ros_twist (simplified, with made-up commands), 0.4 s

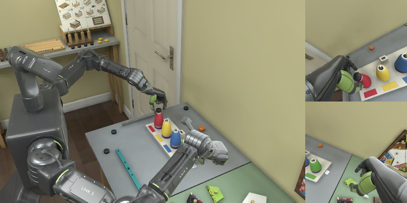R 594 -236 195, -4 30 -95, 99 13 1, 23, tips 15 20 124, 15 73 125, 7 43 74, -10 40 66, -22 39 59. L 545 227 128, 3 -14 -99, -96 -26 1, 25, tips 15 -19 125, 15 -75 126, 7 -44 71, -10 -41 61, -22 -40 55. Base. Camera 196 -945 978, 22 81 -55, 96 -28 -3

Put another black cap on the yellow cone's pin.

right_twist: {linear: {x: 0.000, y: 0.000, z: 0.000}, angular: {x: 0.00, y: 0.00, z: 0.00}}
right_gripper: {position: 0.024}
right_thumb: {thumb_x: 0.000, thumb_y: 0.000, thumb_z: 0.000}
right_index: {index_x: 0.000, index_y: 0.000, index_z: 0.000}
right_middle: {middle_x: 0.000, middle_y: 0.000, middle_z: 0.000}
right_ring: {ring_x: 0.000, ring_y: 0.000, ring_z: 0.000}
right_little: {little_x: 0.000, little_y: 0.000, little_z: 0.000}
left_twist: {linear: {x: 0.000, y: 0.001, z: 0.005}, angular: {x: 0.00, y: 0.00, z: 0.00}}
left_gripper: {position: 0.024}
left_thumb: {thumb_x: 0.000, thumb_y: -0.005, thumb_z: 0.000}
left_index: {index_x: 0.000, index_y: 0.000, index_z: 0.000}
left_middle: {middle_x: 0.000, middle_y: 0.000, middle_z: 0.003}
left_ring: {ring_x: 0.000, ring_y: 0.000, ring_z: 0.010}
left_little: {little_x: -0.001, little_y: 0.000, little_z: 0.004}
cmd_vel: {linear: {x: 0.000, y: 0.000}, angular: {z: 0.000}}
